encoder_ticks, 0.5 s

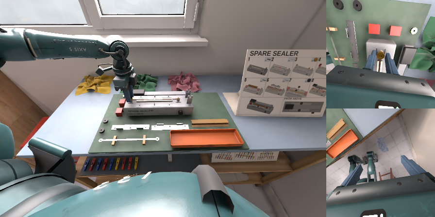R joints 143 70 -107 109 -61 115 -137, 337 -341 305, 0 1 -100, 0 -100 -1, 110. L joints 118 56 -123 103 -77 78 142, 455 298 97, 0 0 -100, 98 19 0, 27. Torso joints 247. Base. Head 18 45. Camera 107 25 437, 67 22 -71, 31 -95 0
3675,2842,832,3292,1358,3353,494,110,3395,2685,649,3220,1173,2938,3664,27,247,0,0,2048,2252,2559

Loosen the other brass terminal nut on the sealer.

3675,2843,832,3293,1357,3352,494,110,3378,2694,674,3223,1161,2947,2946,27,247,0,0,2048,2251,2559
